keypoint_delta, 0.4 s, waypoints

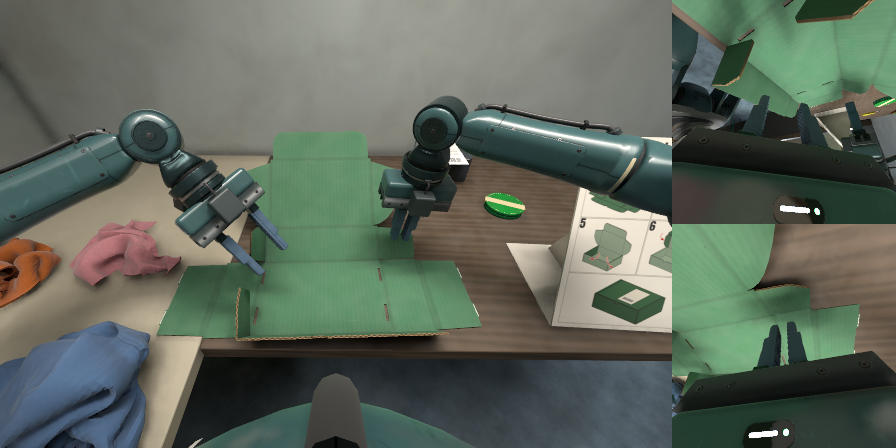R 120 364 381, -11 99 0, 99 11 3, 11. L -103 320 286, 59 78 -21, 61 -25 76, 40. Base. Head 0 42. Camera 442, 0 67 74, 100 0 0

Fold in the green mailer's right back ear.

R532503551503499500482498499 L571495501454540495398538528 B500500500 E501500
